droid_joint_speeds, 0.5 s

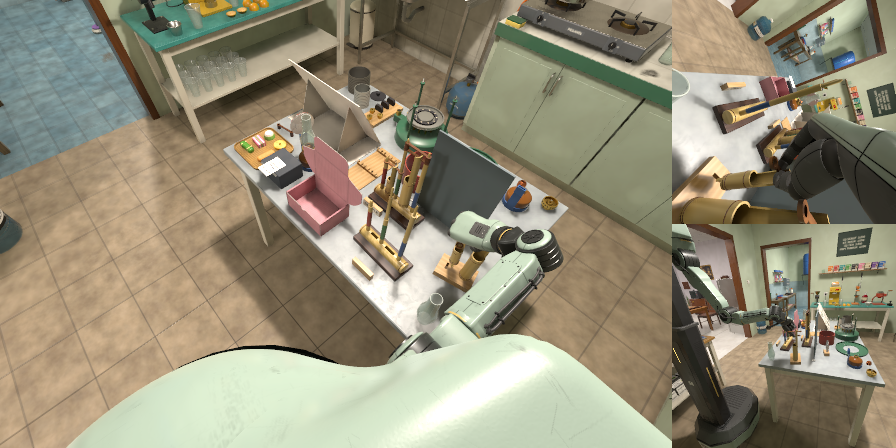R joints 89 29 71 46 -84 -113, 244 -629 202, 18 -47 -86, 96 28 5, 0, tips 19 46 148, 22 67 150, 8 54 76, -13 52 68. Torso joints 765. Base. Head -39 55. Camera 86 -46 974, 45 -36 -82, -63 -78 0

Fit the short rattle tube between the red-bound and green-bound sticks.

[-0.06, -0.09, 0.19, -0.07, 0.12, 0.26, 1.00, 0.000, 0.000, 0.000, 0.000, 0.000, 0.000, 0.000, 0.000, 0.000, 0.000, 0.000, 0.000, 0.000, 0.000, 0.000, 0.000, 0.00, 0.00]
